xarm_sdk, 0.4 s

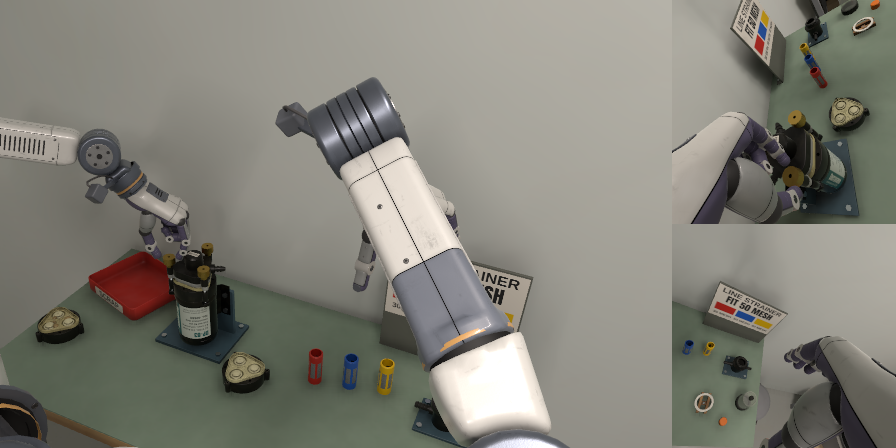R 513 -216 474, 0 0 -100, 100 0 0, 96, tips 15 -12 123, 21 106 124, 4 106 125, -13 107 122, -28 104 102. L 544 302 214, -1 1 -100, -70 71 1, 14, tips 14 -26 124, 15 -67 125, 7 -44 74, -10 -41 65, -22 -39 59. Camera 13 -544 875, 66 55 -52, 67 -74 6
right.set_servo_cartesian([513.3, -215.8, 473.5, 180.0, 0.1, 90.0])
right.set_gripper_position(850)
right.move_thumb(14.9, -12.0, 123.1)
right.move_index(21.1, 105.6, 124.2)
right.move_middle(3.9, 106.3, 125.3)
right.move_ring(-12.5, 106.7, 121.6)
right.move_little(-28.1, 104.4, 102.2)
left.set_servo_cartesian([543.9, 302.2, 213.9, 179.5, 0.1, -135.5])
left.set_gripper_position(123)
left.move_thumb(14.4, -26.4, 123.7)
left.move_index(15.3, -66.9, 125.1)
left.move_middle(6.5, -43.7, 74.0)
left.move_ring(-9.7, -40.6, 65.2)
left.move_little(-21.6, -39.4, 59.0)

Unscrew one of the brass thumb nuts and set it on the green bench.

right.set_servo_cartesian([513.4, -216.0, 473.5, 180.0, 0.1, 90.0])
left.set_servo_cartesian([544.2, 301.3, 213.9, 179.7, 0.0, -178.7])
left.set_gripper_position(127)
left.move_thumb(14.5, -26.2, 123.8)
left.move_index(15.3, -65.9, 125.0)
left.move_middle(6.5, -43.8, 74.2)
left.move_ring(-9.7, -40.7, 65.2)
left.move_little(-21.4, -39.4, 58.8)
